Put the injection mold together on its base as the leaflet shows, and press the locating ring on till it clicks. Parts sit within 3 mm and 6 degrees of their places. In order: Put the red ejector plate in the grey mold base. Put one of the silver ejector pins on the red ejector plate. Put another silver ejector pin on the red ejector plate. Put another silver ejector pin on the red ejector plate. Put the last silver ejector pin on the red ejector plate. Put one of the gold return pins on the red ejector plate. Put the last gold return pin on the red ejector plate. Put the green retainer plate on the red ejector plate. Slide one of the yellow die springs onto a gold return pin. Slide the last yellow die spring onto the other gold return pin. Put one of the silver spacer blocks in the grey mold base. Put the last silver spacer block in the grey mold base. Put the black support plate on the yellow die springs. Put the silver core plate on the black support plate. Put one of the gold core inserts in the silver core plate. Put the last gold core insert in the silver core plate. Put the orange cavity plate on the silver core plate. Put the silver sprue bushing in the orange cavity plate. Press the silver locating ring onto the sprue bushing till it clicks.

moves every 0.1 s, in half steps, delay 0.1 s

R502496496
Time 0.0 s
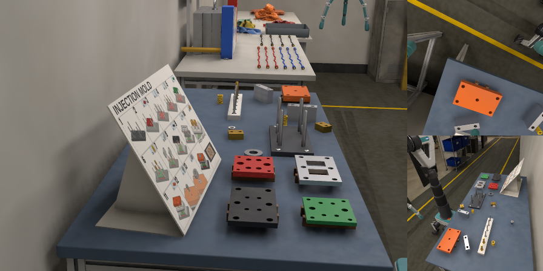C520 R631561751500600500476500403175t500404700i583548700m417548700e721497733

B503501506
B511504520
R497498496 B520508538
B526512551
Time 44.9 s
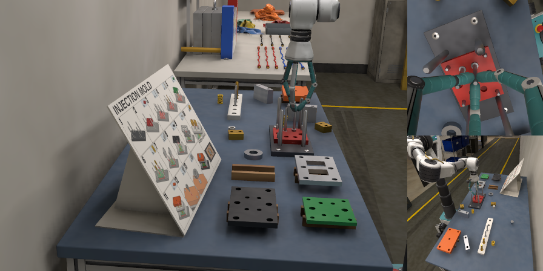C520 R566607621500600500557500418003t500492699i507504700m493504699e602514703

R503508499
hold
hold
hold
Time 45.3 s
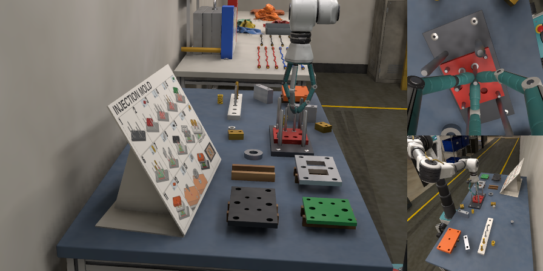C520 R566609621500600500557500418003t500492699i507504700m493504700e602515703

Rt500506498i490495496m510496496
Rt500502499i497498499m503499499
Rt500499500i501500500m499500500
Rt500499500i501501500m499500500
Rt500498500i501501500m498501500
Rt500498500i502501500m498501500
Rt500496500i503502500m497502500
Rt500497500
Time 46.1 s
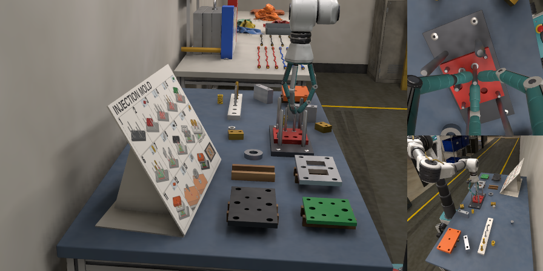C520 R566609621500600500557500418011t500488699i510506700m490506700e602515703

hold
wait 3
R501476498
R500452500
R492432516
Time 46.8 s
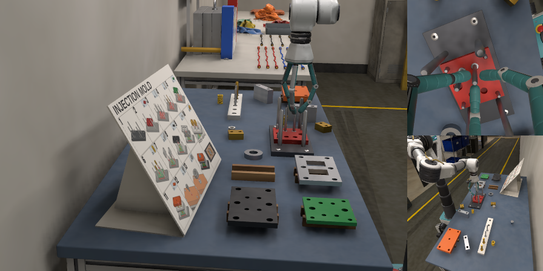C520 R566607621500600500557500418014t500487699i512507700m488507700e602513703

R482430536
R472440555
R466456566e536466539
R463474571e537472537
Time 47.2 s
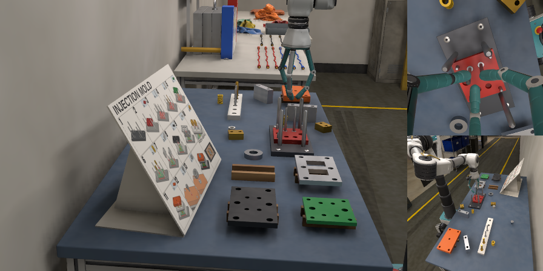C520 R563597628500600500557500418014t500487699i512507700m488507700e606507708

R461488576
R457500584
R451508594500498500500
R447514603
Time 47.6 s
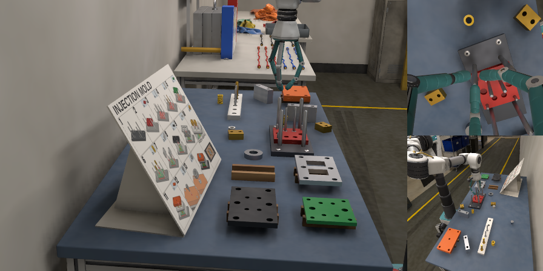C520 R556595642500600500557500418014t500487699i512507700m488507700e612505713

R443516610
R441516614
R440516616e523496516
R440516616502498501500
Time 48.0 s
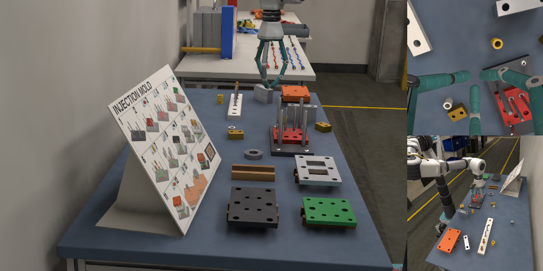C520 R546598661501600499558499418014t500487699i512507700m488507700e617505717

R438516616
R440516617
R440516616
R441514614501498503500
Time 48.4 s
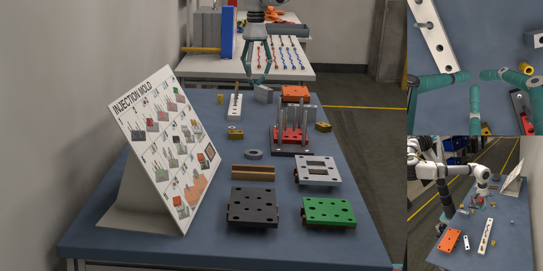C520 R536601681501600499559499419014t500487699i512507700m488507700e617506717

R445514607e484508487
R453512591e481506485
R465508568e481504485
R480504539
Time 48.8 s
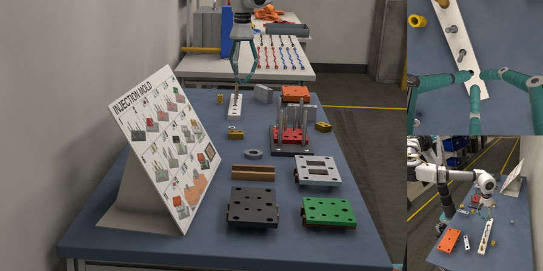C520 R527604699501600499559499419014t500487699i512507700m488507700e614507715

R491498518
hold
hold
hold
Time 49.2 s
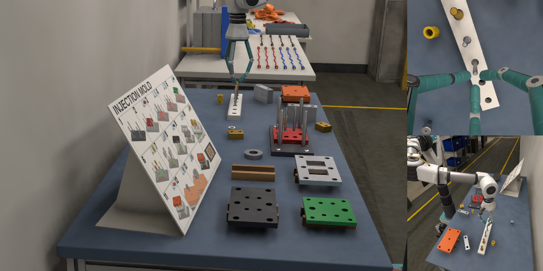C520 R525605703500600499559499419014t500487699i512507700m488507700e614507715

hold
R504510497
R503524495
R503534495
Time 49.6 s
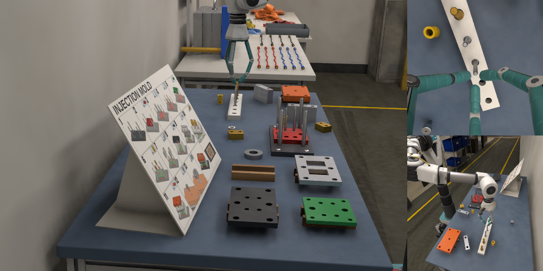C520 R525606702500600500559500419014t500487699i512507700m488507700e614507714

R503536495502500501500
R504534497
R503528499
R503518499
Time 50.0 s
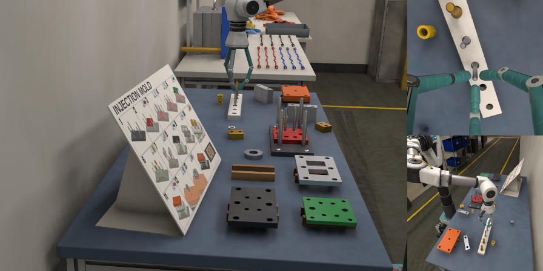C520 R525613702500600500559500419014t500487699i512507700m488507700e613510713

hold
hold
R504496497
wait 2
Rt500504500i495497499m505497499
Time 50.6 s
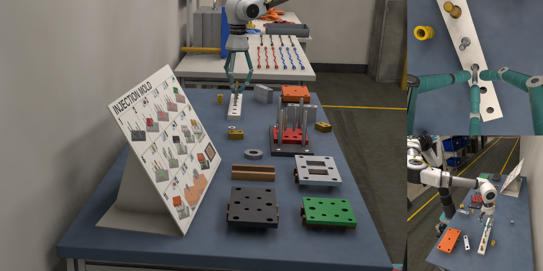C520 R525614702500600500559500419014t500487699i512507700m488507700e613511713

hold
Rt500504500i495497500m505497500
Rt500504500i496498500m504498500
Rt500502499i497498499m503498499
Rt500506497i492495496m508495496
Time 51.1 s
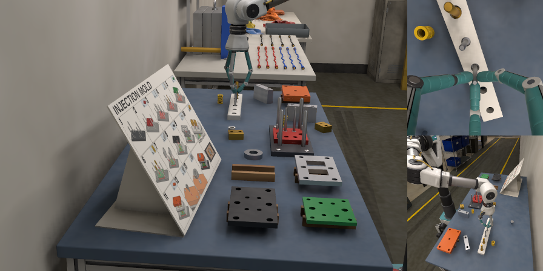C520 R525614702500600500559500419005t500491700i508505700m492504700e613511713

Rt500509496i488493494m512493494
hold
Rm511494495
Ri490494495
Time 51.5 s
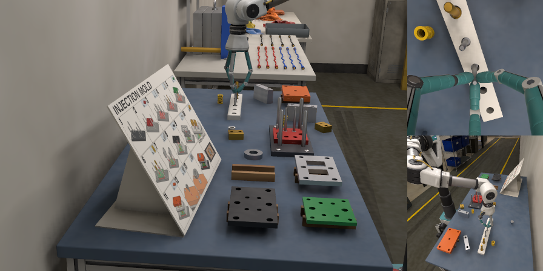C520 R525614702500600500559500419003t500491699i507504699m493503699e613511713

hold
hold
R502480496
R502460496
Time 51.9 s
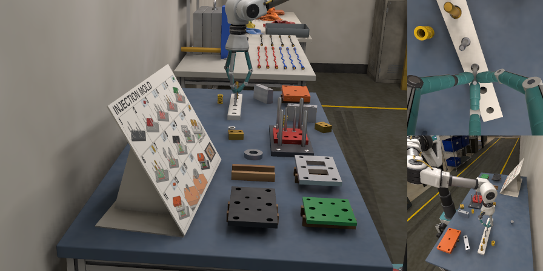C520 R525614702500600500559500419003t500491699i507504699m493503699e613510713

R503432490
R504416479e503468508
R503426445e497470501
R503448411e487480491
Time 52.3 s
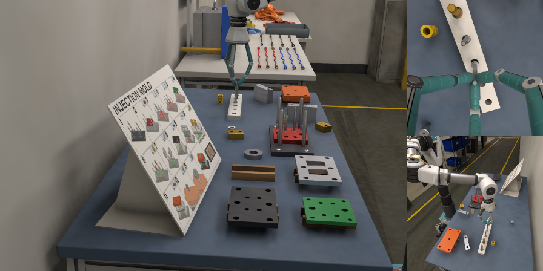C520 R525604700499600500559501419003t500491699i507504699m493503699e614506715

R507470382e473492482
R509482365
R516486360499502497500
R521486358
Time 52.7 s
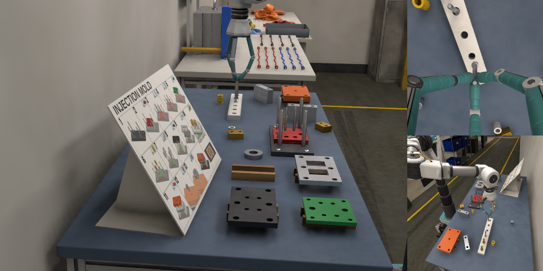C520 R526599681500600500559501419003t500491699i507504699m493503699e610505712

R528486359
R536488361e468498470
R545488365
R554486368
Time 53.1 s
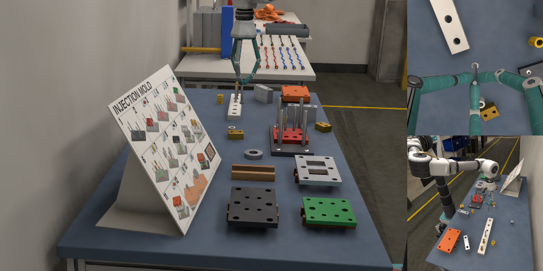C520 R530597658500600500559500419003t500491699i507504699m493503699e604504707

R563488373
R569488378
R569488392e478498477
R565490405500502500500
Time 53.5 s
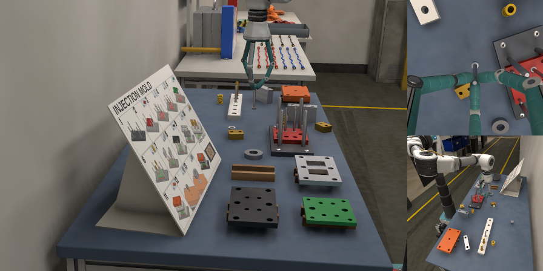C520 R539595637500600500559500419003t500491699i507504699m493503699e600505702

R562492419
R559494429
R563500434i490493495
R572506431498500499500
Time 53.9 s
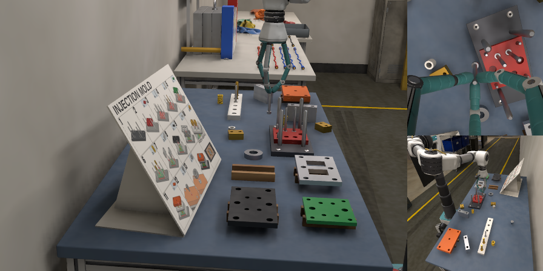C520 R549594623500600500558500418003t500491699i507504699m493503699e596505699

R578516428
R581524427
R564538441
R543546461
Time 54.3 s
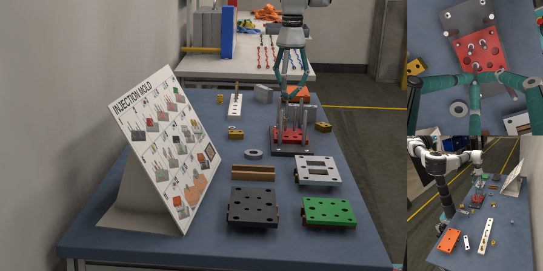C520 R561597611500600500558500418003t500491699i507504699m494503699e593510694

R521536481
R508520493
hold
hold
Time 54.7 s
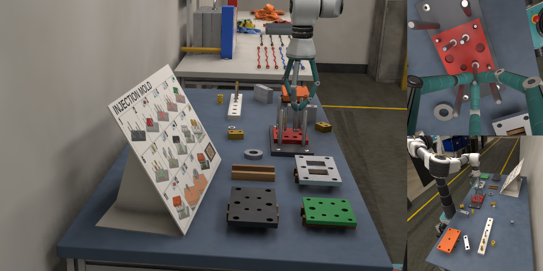C520 R565603608500600500558499418003t500491699i507504699m494503699e593513693

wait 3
R502498496
R500502496
R501508494502502501500
R501510494
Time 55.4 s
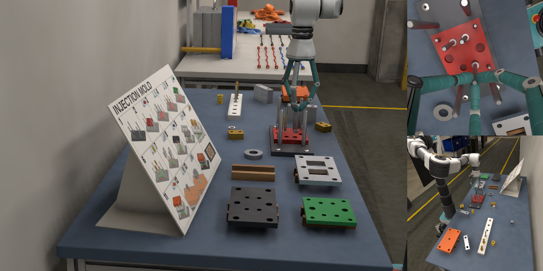C520 R565604608500600500558499418003t500491699i507504699m494503699e593513693

R502512496
R501510498
R503508499
R502506496
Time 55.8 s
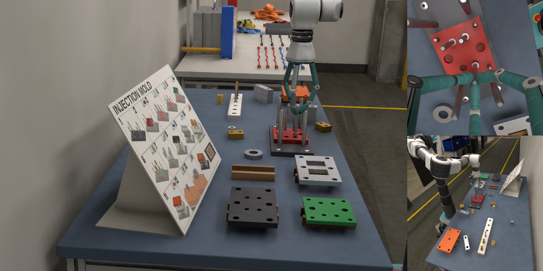C520 R565606607500600500557500418003t500491699i507504699m494503699e592515692

R502504496
R501504498
R503506499
R503508499
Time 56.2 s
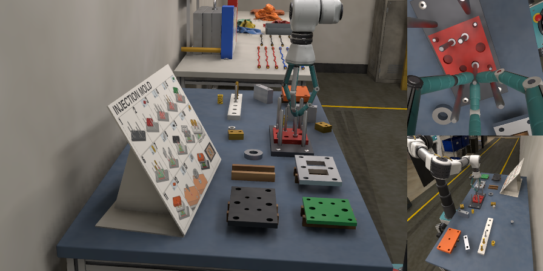C520 R565607607500600500557500418003t500491699i507504699m494503699e592515692

R503508499
hold
hold
R502498496
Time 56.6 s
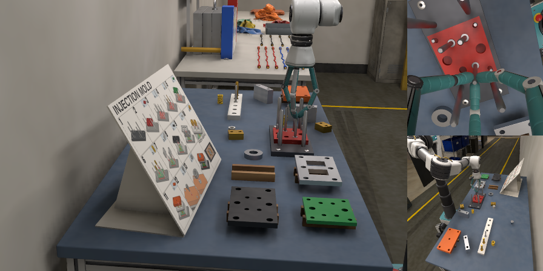C520 R565609607500600500557500418003t500491699i507504699m494503699e593516692

Re501496503
hold
hold
Rt500506498i493495497m509496496
Rt500502499i498498499m503499499
